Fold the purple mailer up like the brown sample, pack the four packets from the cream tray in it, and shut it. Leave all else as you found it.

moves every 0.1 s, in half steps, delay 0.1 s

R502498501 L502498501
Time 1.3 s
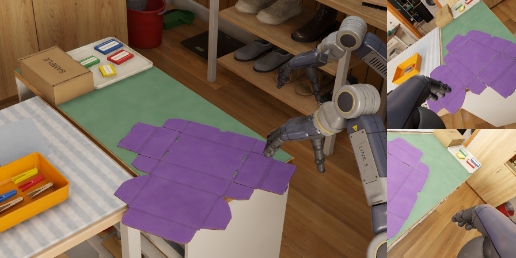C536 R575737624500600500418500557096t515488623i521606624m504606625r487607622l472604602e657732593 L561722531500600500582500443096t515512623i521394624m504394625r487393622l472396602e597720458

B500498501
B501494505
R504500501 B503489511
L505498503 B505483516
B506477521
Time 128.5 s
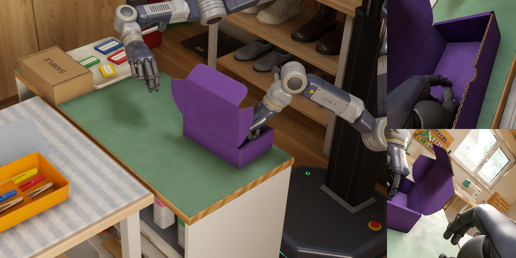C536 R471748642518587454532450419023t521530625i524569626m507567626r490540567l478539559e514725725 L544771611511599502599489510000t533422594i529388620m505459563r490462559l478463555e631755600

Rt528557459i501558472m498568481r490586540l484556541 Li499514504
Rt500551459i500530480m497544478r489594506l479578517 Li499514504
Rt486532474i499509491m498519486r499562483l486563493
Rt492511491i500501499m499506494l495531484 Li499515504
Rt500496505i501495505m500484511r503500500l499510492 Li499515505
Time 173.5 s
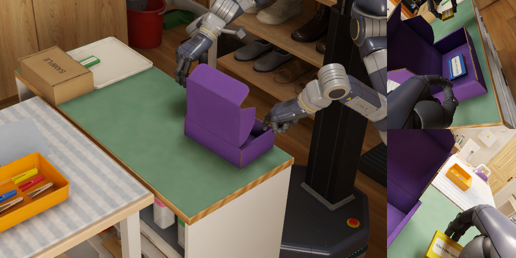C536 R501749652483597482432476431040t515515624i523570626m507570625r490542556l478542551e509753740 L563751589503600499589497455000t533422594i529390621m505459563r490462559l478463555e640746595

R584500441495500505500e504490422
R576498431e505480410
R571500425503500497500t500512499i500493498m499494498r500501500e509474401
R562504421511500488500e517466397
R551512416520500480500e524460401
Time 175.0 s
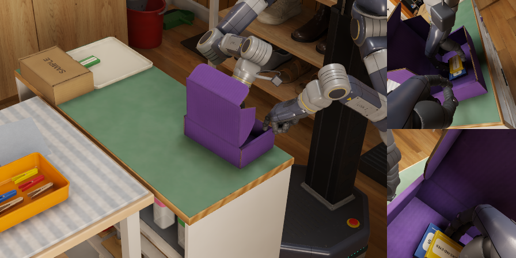C536 R527766615500600500430500429043t514513624i524571625m506571625r490543556l478542551e519746701 L563751589503600499589497455000t533422594i529390621m505459563r490462559l478463555e640746595

Rt500496500i500504500m500504500
Rt500494500i500512500m500511500r500499502l501498502
Rt501498500m500510500r500498506l501497503
Rt501501500r500499504l500499504
Rr500499503l500499506
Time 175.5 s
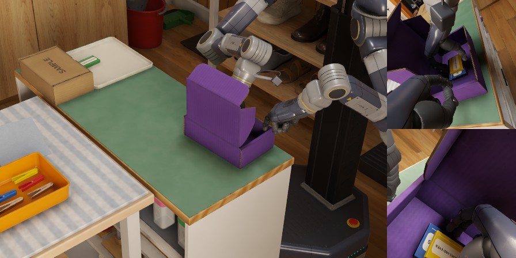C536 R527766615500600500430500428059t514508624i524582625m506582625r490541560l479539553e519746701 L563751589503600499589497455000t533422594i529390621m505459563r490462559l478463555e640746595

R501494502r500500502
R501478504l501499504
R502458507r500500502
R507442522r500500502e486476492
R511436544r500500502
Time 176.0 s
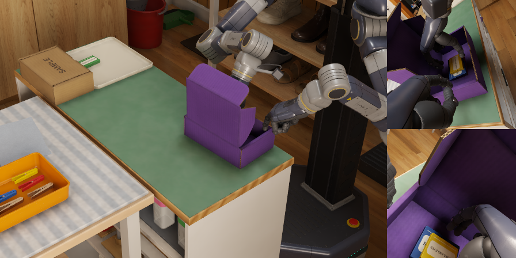C536 R528760616500600500430500428059t515510624i524584625m506583625r490541563l479539559e518744700 L563751589503600499589497455000t533422594i529390621m505459563r490462559l478463555e640746595

R508450572r500500502
R501468591
R480482594r500499501
R458492590e474520568
R439498583e474520578
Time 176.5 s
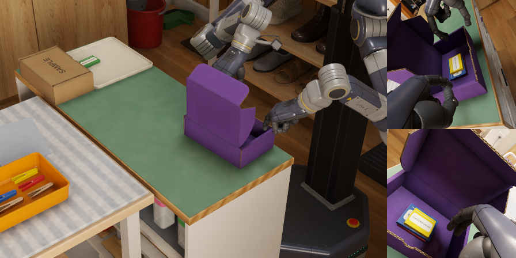C536 R526749637500600499430499428059t515510624i524584625m506583625r490540566l479539559e513745707 L563751589503600499589497455000t533422594i529390621m505459563r490462559l478463555e639746595

R427500576e480520577
R424500569502508501500e488518569
R425498565500518500500e493512560
R426498561500526500500
R429500558500532500500
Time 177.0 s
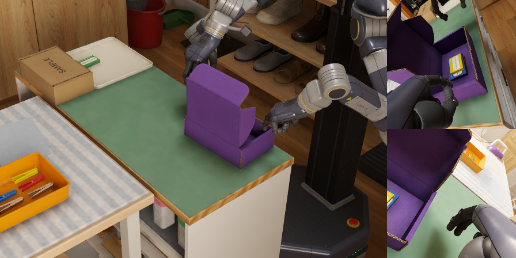C536 R506749656500600499424500435059t515510624i524584625m506583625r490540566l479539559e508750728 L563751589503600499589497455000t533422594i529390621m505459563r490462559l478463555e640746595

R428500554502536501500
R428500554502538501500
R429498552499536502500
R429500550500536500500e493494527
R430500548500536500500e490490524
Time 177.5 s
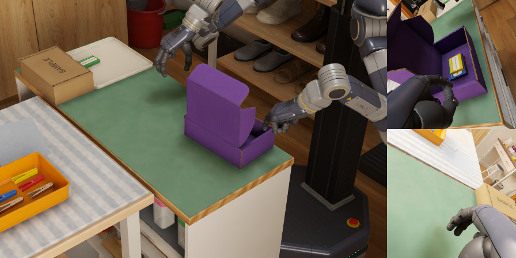C536 R485749671500600500407500465059t515510624i524584625m506583625r490540566l479539559e508752737 L563751589503600499589497455000t533422594i529390621m505459563r490462559l478463555e640746595

R430498548501536502500
R430498546500536500500
R428500545500536500500
R426500545499536502500
R428498547499536502500
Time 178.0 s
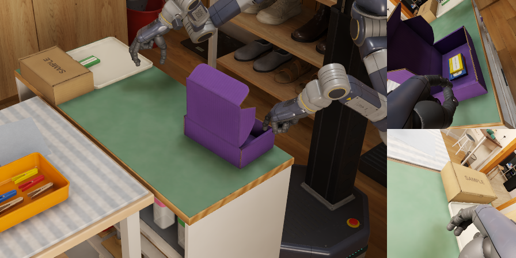C536 R465750684501600500400501499059t515510624i524584625m506583625r490540566l479539559e506749741 L563751589503600499589497455000t533422594i529390621m505459563r490462559l478463555e640746595

R428500547500536500500e485480509
R426500547502536501500e483476508
R425500549501536502500e485476502
R425500551499534502500e485476500
R422500552499534502500e484472500
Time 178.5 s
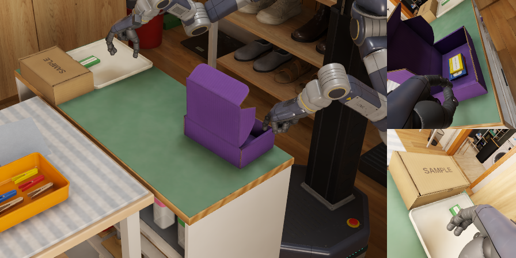C536 R444750697500600500406500533059t515510624i524584625m506583625r490540566l479539559e502744743 L563751589503600499589497455000t533422594i529390621m505459563r490462559l478463555e640746595

R422502554499534502500
R420506554499532502500
R417512555500530500500
R417514557500530500500
R422514554501528502500
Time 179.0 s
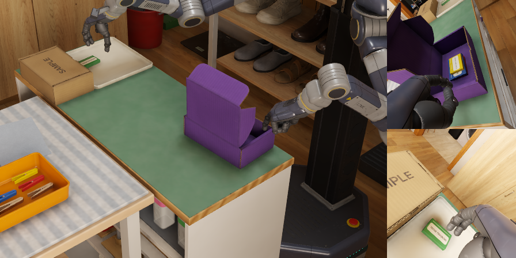C536 R421752712501600500421501561059t515510624i524584625m506583625r490540566l479539559e497735742 L563751589503600499589497455000t533422594i529390621m505459563r490462559l478463555e640746595

R453508531501518502500
R487502509
hold
hold
hold
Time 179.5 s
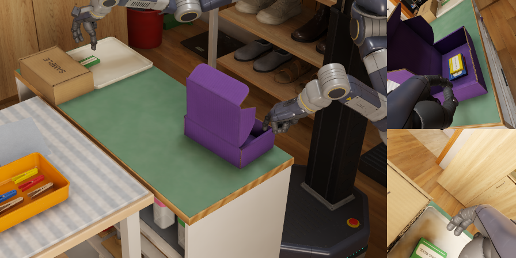C536 R412754717500600500428500569059t515510624i524584625m506583625r490540566l479539559e495729739 L563751590503600499589497455000t533422594i529390621m505459563r490462559l478463555e640746595

hold
R504532501
R505566503
R503570503
R502556501e511520507
R502540501
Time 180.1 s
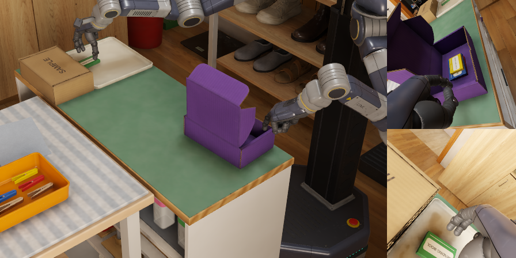C536 R413765718500600500428500569059t515510624i524584625m506583625r490540566l479539559e497735740 L563751590503600499589497455000t533422594i529390621m505459563r490462559l478463555e640746595

R501526502
hold
R504504501
Rt500504500i500496500m500496500
Rt500505500i500495500m500495500
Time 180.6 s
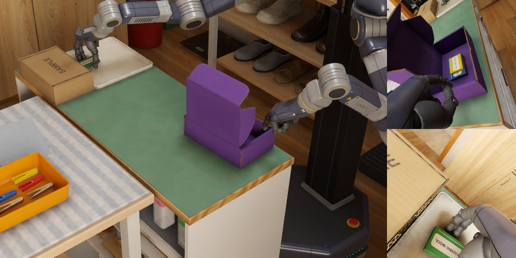C536 R413771718500600500428500569058t515510624i524584625m506584625r490540566l479539559e498736740 L563751589503600499589497455000t533422594i529390621m505459563r490462559l478463555e640746595

Ri500495500
Ri500495500m500495500
Rt500505500i500495500m500495500
Ri500495500m500495500
Rt500505500i500495500m500495500
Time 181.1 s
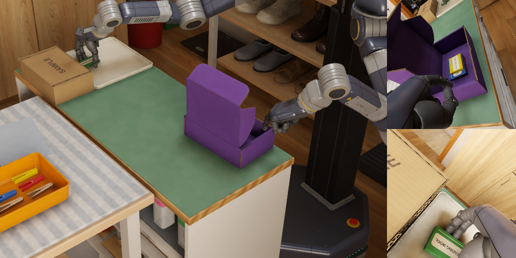C536 R413771717500600500428500569048t515513624i524576625m506576625r490540566l479539559e498736740 L563751589503600499589497455000t533422594i529390621m505459563r490462559l478463555e640746595

R501504502t500505500i500495500m500495500
Rt500505500i500494500m500495500
Rt500505500i500494500m500495500
Rt500501500i500494500m500498500
Rt500504499i499498499
Rt501509499i499497499m500498499r500500499l500501499
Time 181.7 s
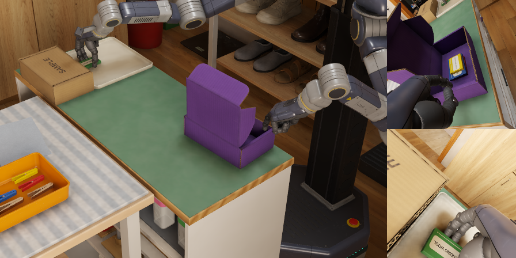C536 R413771718500600500428500569040t515515625i524570626m506569626r490540566l479539559e498736740 L563751589503600499589497455000t533422594i529390621m505459563r490462559l478463555e640746595

Rt501514498i499496499m500496498r500500497l500500497
R503502503t501514498i499495499m500495498l501500497
R501494502t501514498i499494499m500494498r500500497l501500497
R501482502i499493498r500500497l501501497
R502464501t501512498
R504448501r500500497l500500498
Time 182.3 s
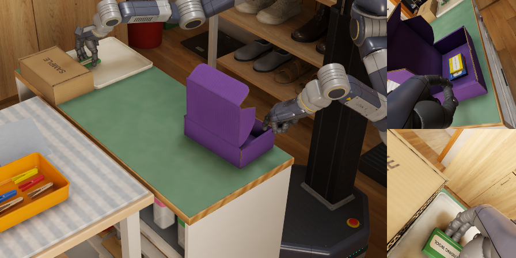C536 R413770718500600500428500569037t515518624i524570625m506569625r491540562l479539555e498736740 L563751589503600499589497455000t533422594i529390621m505459563r490462559l478463555e640746595

R502430501i500494499r500500497l500500498
R501424502
R502452501
R502484501r499501499l500501499
hold
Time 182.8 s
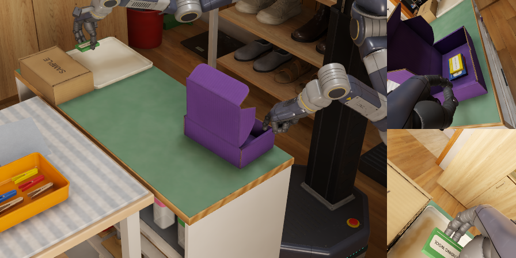C536 R413754718500600500428500569037t515517624i524570625m506569625r491540558l479540553e495729740 L563751589503600499589497455000t533422594i529390621m505459563r490462559l478463555e640746595

hold
R522490487499484504500r500501499l500501499
R542482472498468506500
R552482466499464504500
R553484462501464504500r500501499
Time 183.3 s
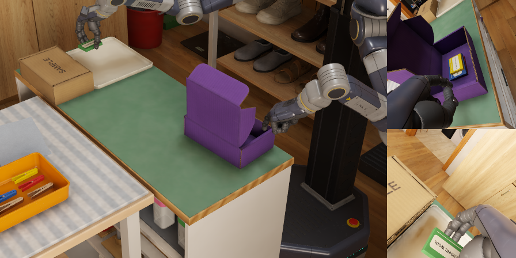C536 R417752714498600500420498560037t515517624i524570625m506569625r490541557l478541551e497734743 L563751589503600499589497455000t533422594i529390621m505459563r490462559l478463555e640746595

R556490459500464506500e517530521
R558496459499466504500
R559498457499466504500
R562498454499464504500
R565496451499464504500
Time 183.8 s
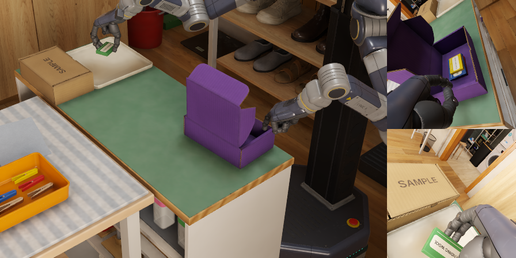C536 R432750703493600498405494530037t515517624i524570625m506569625r490542556l478541551e502743748 L563751590503600499589497455000t533422594i529390621m505459563r490462559l478463555e640746595

R565498451499464504500
R565498449500464506500e514520504
R567498449500464506500e512516503
R569498450499464504500e513516497
R569498448499466504500e512514493
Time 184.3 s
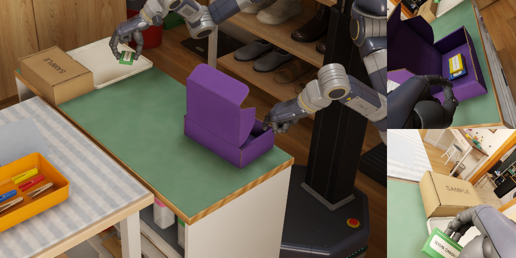C536 R450749688488599496401488495037t515517624i524570625m506569625r490542556l478541551e507750749 L563751589503600499589497455000t533422594i529390621m505459563r490462559l478463555e640746595

R572498446499466504500e511514490
R572498444499464504500e509512490
R574500445499464504500e507510487
R574498447499464504500e506508485
R576498447501464504500e504506485
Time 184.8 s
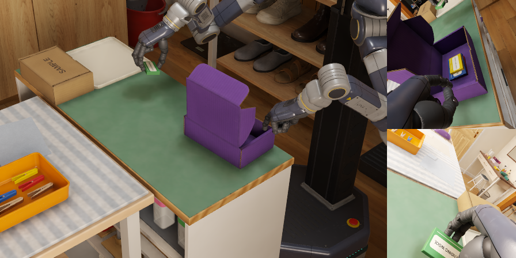C536 R470749672486599491409484462037t515517624i524570625m506569625r490542556l478541551e510754746 L563751589503600499589497455000t533422594i529390621m505459563r490462559l478463555e640746595

R578500446500464506500e503504482
R578500446498464506500e503504480
R577498450499468504500e502504478
R584498454496476507500e507506473
R590500457492488508500e510510468
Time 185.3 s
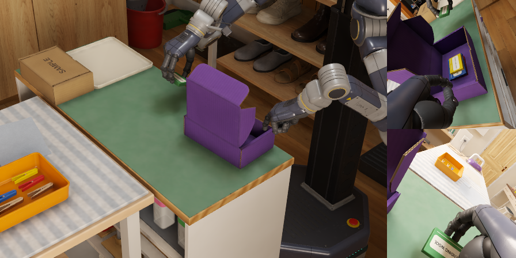C536 R491749657485598486428480434037t515517624i524570625m506569625r490542556l478541551e511755741 L563751589503600499589497455000t533422594i529390621m505459563r490462559l478463555e640746595

R588500455490496508500e510506455
R586500448492498506500e505498439
R580500438e504486422
R572500430e504474412
R568502423508500492500
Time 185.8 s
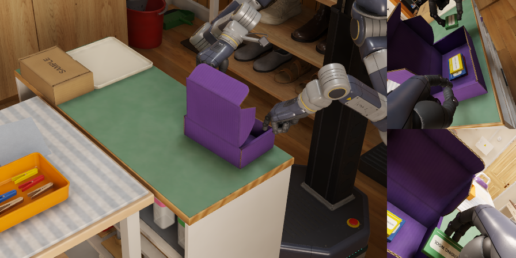C536 R515749642480596479433471431037t515517624i524570625m506569625r490542556l478541551e513755726 L563751589503600499589497455000t533422594i529390621m505459563r490462559l478463555e639746595

R560508419517500484500
R540518419520500478500
R517530426521500476500
R500542446517500482500
R492550467511500488500
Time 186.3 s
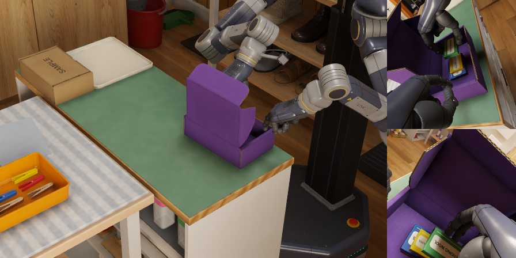C536 R528754620494600495430492429037t515517624i524570625m506569625r490542556l478541551e518745701 L563751589503600499589497455000t533422594i529390621m505459563r490462559l478463555e639746595

R491542485
R496528499t500509499i499495499m500496499r500501500
R499514504t500503500i500498500m500499500
Rt500499500i500501500m500501500r500499500
R499498502500500500500t500498500i500502500m500502500r500499500
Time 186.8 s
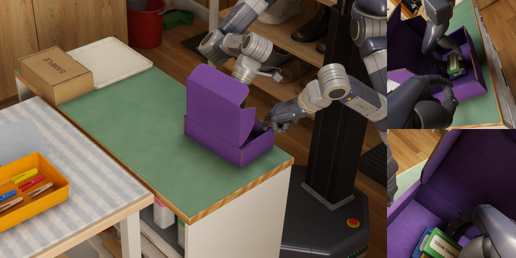C536 R527763615500600500430500429038t515517624i524570625m506569625r490543556l478541551e520747700 L563751589503600499589497455000t533422594i529390621m505459563r490462559l478463555e639746595

Rt500497500i500504500m500503500
Rt500496500i500504500m500504500
Rt500494500i500510500m500510500r500500503l500500503
Rt500498500m500509500r500499503l500499503
Rr500499507l501498506
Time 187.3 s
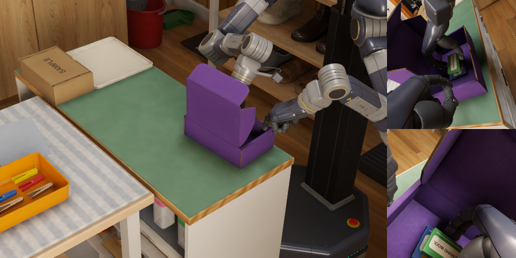C536 R527763615500600500430500429049t514512624i524576625m506575625r490541557l478541552e520747700 L563751589503600499589497455000t533422594i529390621m505459563r490462559l478463555e640746595

hold
R501496504m500501500l500500503e494494500
R504478507r500500502l500500502
R510456511500498500500t501501500i499499500m500499500r500500502l500500502
R524444521500494500500
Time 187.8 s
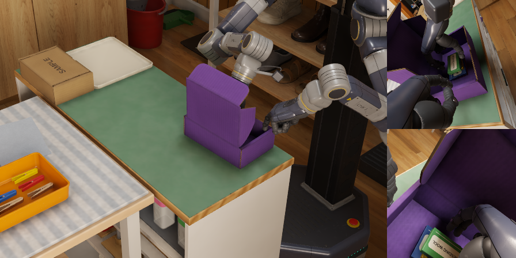C536 R528761616500600500430500429056t514511624i524582625m506582625r490540564l478540558e519745700 L563751589503600499589497455000t533422594i529390621m505459563r490462559l478463555e639746595

R536438530500490500500m500499500
R540432529500490500500t500505500i500498500m500498500
R539428525500490500500t500501500i501500500m500499500r500500501
R533424515500490500500t500505500i500498500m500497500r499500500e498454468
R526418505501492498500t500499500i500499500m500499500r500500501e499444465
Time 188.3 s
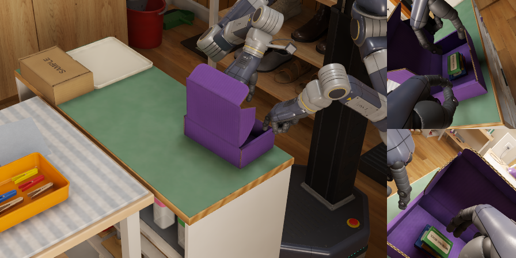C536 R536744622499600500436499423051t515515624i524580625m506580625r490540566l479539559e519739695 L563751589503600499589497455000t533422594i529390621m505459563r490462559l478463555e639746595

R519414499501494498500m500501500e504440462
R517418496500494500500m500501500e507440465
R511448499500496500500
hold
hold
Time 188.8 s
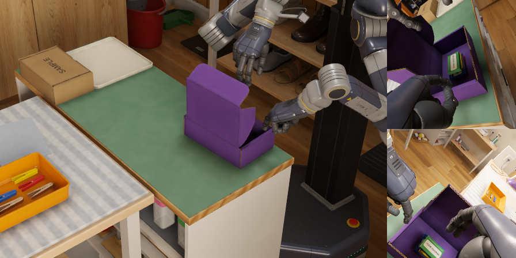C536 R542724621500600500441500419051t515514624i524580625m506580625r490540566l479539559e519725686 L563751589503600499589497455000t533422594i529390621m505459563r490462559l478463555e639746595

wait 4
L501498504
hold
hold
hold
R498454491e495452488
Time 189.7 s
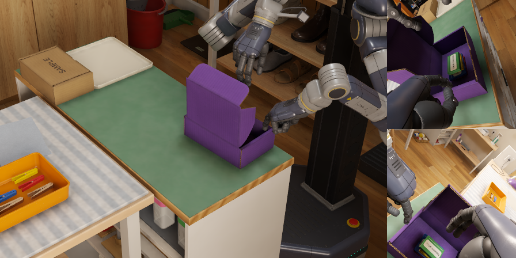C536 R542724621500600500441500419051t515514624i524580625m506580625r490540566l479539559e519725686 L563751590503600499589497455000t533422594i529390621m505459563r490462559l478463555e640746595

R491416477e495410478
R477422463505500497500e493408488
R459448452508500494500e498426493 L499500502
R441468441508500492500e507442489 L494520500
R433482433510500492500 L490538499
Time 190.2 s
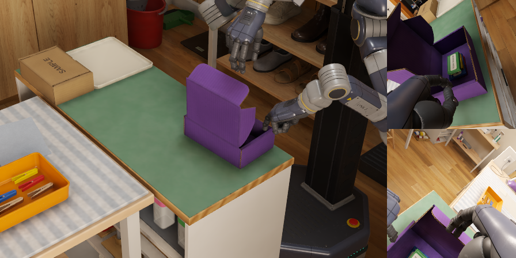C536 R535708611503600505441506420051t515514624i524580625m506580625r490540566l479539559e518706683 L563752589503600499589497455000t533422594i529390621m505459563r490462559l478463555e639746595

R432502435510500492500 L494536498
R439520439510500492500 L498522501
R457534458510500492500 L499514502
R481550485510500492500
R496558501513500491500 L497512503
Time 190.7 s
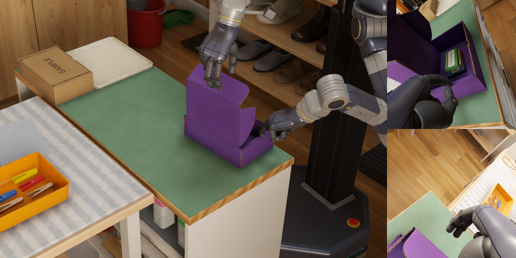C536 R521711596512598516442520421051t515514624i524580625m506580625r490540566l479539559e527694677 L562757589501600500589499455000t533422594i530388620m505459563r490462559l478463555e640749598

R504554509515500489500
R511546513515500489500 Li498502502
R514540516515500489500 Li498503502
R517532521507500496500t500501500
R522524526493500504500
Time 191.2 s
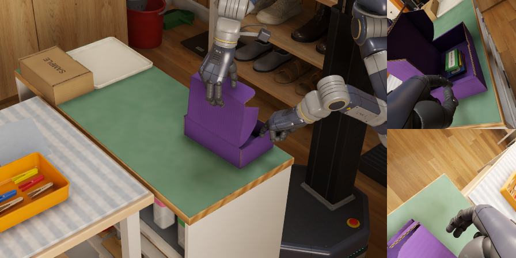C536 R524724599521593530445536425052t515513624i524580625m506580625r490540566l479539559e530698676 L562757589500600500589500455000t533422594i530389621m505459563r490462559l478463555e640750599

R527522532482500512500e453572531 Li498504502
R530520537477500517500e453568537
R531522539474500520500t501502500e463570538
R532526537470500521500e471572540 Li498503501
R530534537470500521500t500502500e477570541
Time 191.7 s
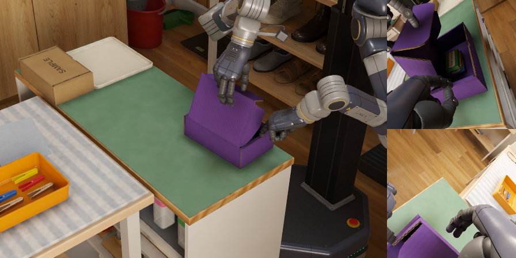C536 R531730607507599511441513420051t515513624i524580625m506580625r490540566l479539559e519716684 L561757589500600501589500455000t533422594i529390622m505459563r490462559l478463555e640750598

R526540534470500521500e481564543
R522546526470500521500 Li498503501
R517548521472500522500
R514548518472500522500
R511546515472500520500t499503500e503562544 Li498504501
